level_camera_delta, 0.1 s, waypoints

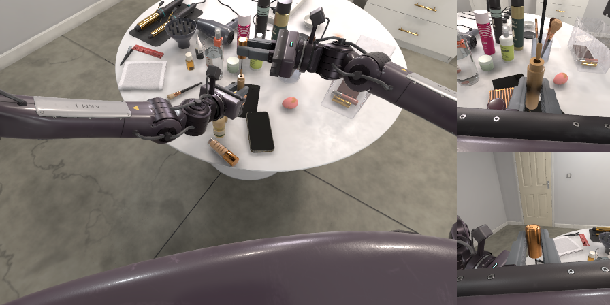R 35 344 491, -97 0 24, 24 0 97, 20. L 33 477 492, 53 34 77, 82 0 -57, 19. Camera 1401, 0 86 51, 100 0 0

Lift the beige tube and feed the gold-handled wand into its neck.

R500529500500500500494 L500500500500500500494
